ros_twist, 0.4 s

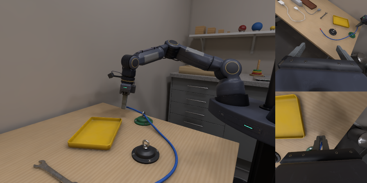R 648 -234 856, 14 1 -99, -33 -94 -6, 7. L 420 339 1024, 70 -35 -62, -33 -93 15, 110. Camera 790 493 1118, -27 -93 -24, -96 28 2

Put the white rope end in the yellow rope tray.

right_twist: {linear: {x: 0.170, y: 0.059, z: 0.063}, angular: {x: -0.23, y: -0.35, z: 0.55}}
right_gripper: {position: 0.000}
left_twist: {linear: {x: 0.000, y: -0.001, z: 0.001}, angular: {x: 0.00, y: 0.00, z: 0.00}}
left_gripper: {position: 0.110}
